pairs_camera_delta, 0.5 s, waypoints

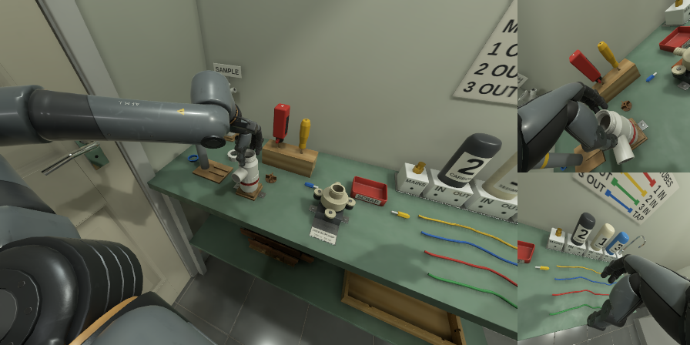R 442 81 288, 0 75 66, 85 -34 39, 74, tips 17 1 123, 28 92 125, 6 92 124, -13 40 67. L -29 -49 564, -2 76 65, -49 56 -67, 51, tips 17 -13 124, 27 -80 125, 6 -80 125, -13 -40 67. Base. Camera 484, 0 -75 -66

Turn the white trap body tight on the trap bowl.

R: position x=+0 y=+1 z=+1 grip=-1 thumb thumb_x=+0 thumb_y=+0 thumb_z=+0 index index_x=+0 index_y=+0 index_z=+0 middle middle_x=+0 middle_y=-1 middle_z=+0 ring ring_x=+0 ring_y=+0 ring_z=-1 | L: position x=+0 y=-3 z=+0 rotation rx=+1.1 ry=-47.8 rz=-41.8 grip=-1 thumb thumb_x=+0 thumb_y=+0 thumb_z=+0 index index_x=+0 index_y=+0 index_z=+0 ring ring_x=+0 ring_y=+0 ring_z=-1
